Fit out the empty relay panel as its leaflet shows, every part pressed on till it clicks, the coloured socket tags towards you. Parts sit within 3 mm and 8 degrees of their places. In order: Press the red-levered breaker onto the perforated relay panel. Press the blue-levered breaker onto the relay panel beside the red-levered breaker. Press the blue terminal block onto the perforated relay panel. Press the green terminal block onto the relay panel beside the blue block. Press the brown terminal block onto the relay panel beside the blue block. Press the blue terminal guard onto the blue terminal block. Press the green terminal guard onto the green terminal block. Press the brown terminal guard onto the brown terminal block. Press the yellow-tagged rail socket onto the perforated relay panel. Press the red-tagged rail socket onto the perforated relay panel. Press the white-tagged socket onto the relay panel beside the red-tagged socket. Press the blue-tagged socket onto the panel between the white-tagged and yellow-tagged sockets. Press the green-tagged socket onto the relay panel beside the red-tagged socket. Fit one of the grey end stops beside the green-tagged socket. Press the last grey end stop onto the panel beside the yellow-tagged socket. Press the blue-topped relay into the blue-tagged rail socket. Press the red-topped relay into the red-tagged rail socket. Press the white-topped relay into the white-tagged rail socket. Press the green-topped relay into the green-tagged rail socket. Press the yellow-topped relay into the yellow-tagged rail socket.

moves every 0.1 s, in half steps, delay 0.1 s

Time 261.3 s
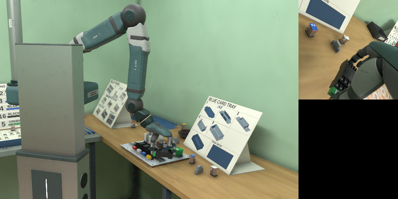C511 R515616556506600495596493474053t515499625i515591625m506545564e485479562

R460480511
hold
hold
hold
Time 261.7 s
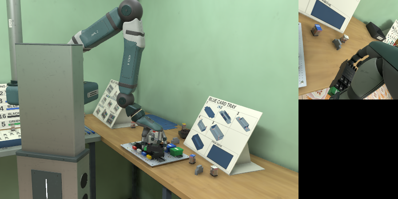C511 R508613558506600495596493474054t515499625i515591625m506545564e482474563

hold
B500500506
B500500516
B500500528
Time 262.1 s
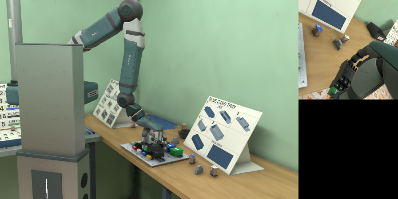C511 R509613559506600495597493475054t515499625i515591625m506545564e482474563

R500498502 B500500539
B500500549
B500500557
B500500564
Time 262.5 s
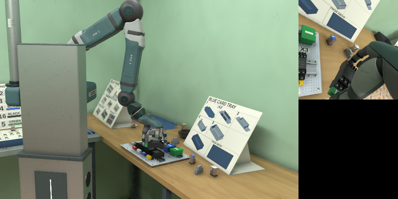C511 R509612572506600496599493488054t515499625i515591625m506545564e482474571

R500500502 B500500570
B500500575
B500500578
B500500578
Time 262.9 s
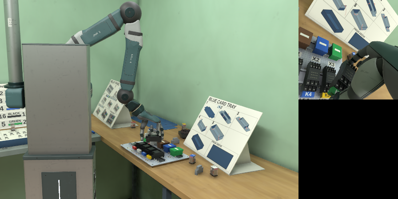C511 R506613593507600498599493510054t515499625i515591625m506545564e480474586

B500500577
B500500575
B500500570
B500500564
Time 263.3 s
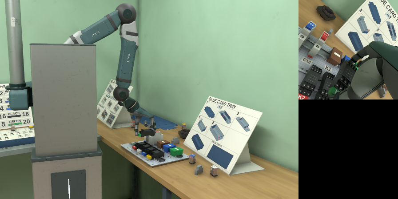C511 R498613614507600499594493532054t515499625i515591625m506545564e474474602

B500500557
R500500500 B500500548
B500500538
B500500528
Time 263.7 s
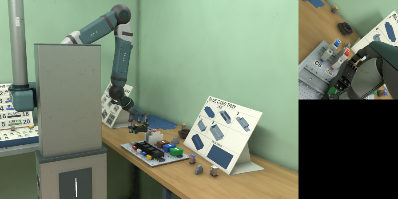C511 R490613628507600500588493547054t515499625i515591625m506545564e468474612

R501500499 B500500517
hold
hold
R500526500 B500500500
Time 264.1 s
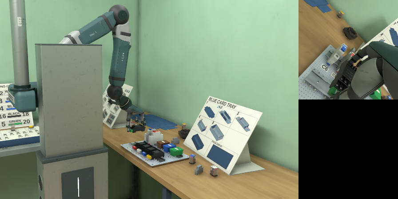C511 R487613631507600501586493551054t515499625i515591625m506545564e465474615

R500552500t501536498i502466497
R500560500t502542495i503460494m500500499
R500554500t502543495i504459494
R499542499
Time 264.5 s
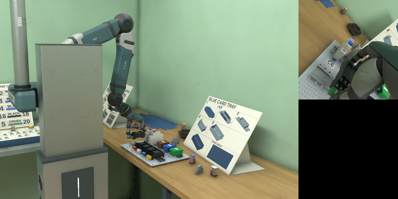C511 R487623631507600500586494551053t515500625i515591625m506545563e470483618

R499530499
R500520500
R500516500
R500512500
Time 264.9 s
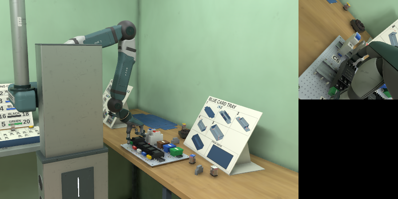C511 R487629631507600501586493551053t514500625i517591626m506545563e473491620

R500510500
R500510500
R501510501t504543494i501459493
R501512501
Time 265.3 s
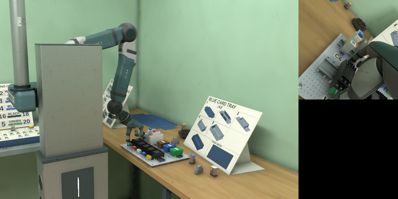C511 R487631631507600501586493551053t514500625i517591626m506545563e474494620

R501516501
R500518500
R501520499
R501520499
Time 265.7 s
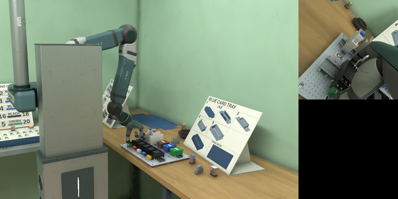C511 R487633631508600501586493551053t515499624i514590625m506545563e475496620

R500520500
R500520500
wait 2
R501518499
R501508499
R500496500
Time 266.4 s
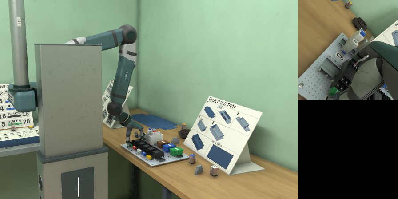C511 R487633631508600501586493551053t515499624i514590625m506545563e475496620

R500496500
hold
hold
hold
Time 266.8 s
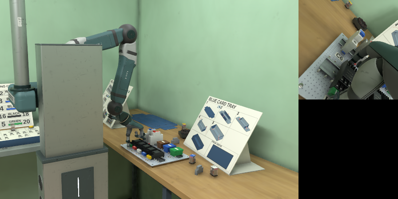C511 R487633631507600501586493551053t515499624i514590625m506545563e475495620

R501500499t502533498i503469497
R501496499t500511501i501489501
R500470500t500499500i500501500
R500444500t500497500i500503500
R499440499t500496500i499505500
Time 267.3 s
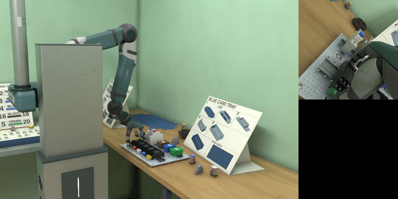C511 R487631631507600501586493551055t515498624i514591625m506545563e474493620

R499460499t500493500i500510500m500499505
R500482500t500496500m500499506
Rt500499500i501503500m500500507
Rt500501500m500500506
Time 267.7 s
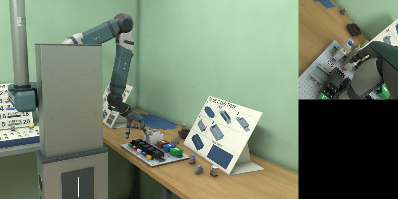C511 R487621631507600501586493551065t515492624i514601625m506544567e470483618

Rm500500505
R503496500t500506500i500496500m500500504
R506472503t500513500i500490500m500500502
R513444507t500512500i500490500
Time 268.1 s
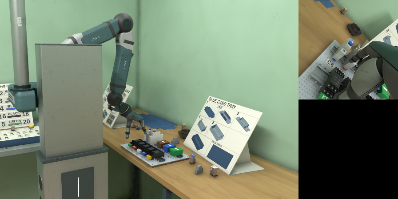C511 R487621631507600501586493551062t515494624i515599626m506544573e470483618

R539432518499500501500t500510500i500490500
R571436532497502503500i500497500
R600460543499502504500i500497500
R614486548499504504500t500501500i500501500
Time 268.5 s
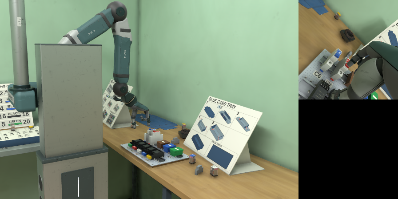C511 R496608635506600500586494550043t515508624i515587626m506544574e462469613

R618498550499504504500t500509500i501492500m500500499
R617500548497502503500t500501500i500498500m500499500
R613506544499502501500t501511499i501490499m500500499
R604518539499502501500t500496500i500502500m500500501
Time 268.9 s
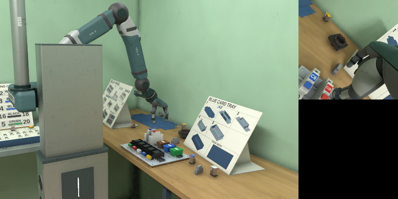C511 R521606645503600498587499549035t515513625i515582626m506544574e465473613

R578538528499502501500
R550554517500502500500
R526554508
R511544503
